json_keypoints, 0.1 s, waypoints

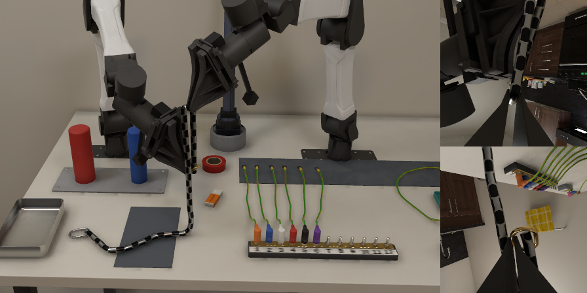R 396 -85 151, 47 78 -42, -85 53 2, 4. L 388 -67 289, 45 -75 -49, 86 51 1, 10. Camera 1322 -1 710, -88 -1 -48, -2 100 1
{"right": {"points": [339.7, -178.0, 201.8, 406.2, -91.2, 150.9, 386.0, -78.7, 151.5]}, "left": {"points": [334.2, 22.7, 347.5, 401.0, -59.4, 289.0, 375.3, -74.7, 288.7]}}

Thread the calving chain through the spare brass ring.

{"right": {"points": [339.1, -178.1, 201.0, 404.6, -90.2, 151.0, 387.6, -79.7, 151.4]}, "left": {"points": [334.5, 22.6, 342.2, 396.6, -62.1, 283.2, 379.3, -72.3, 283.0]}}
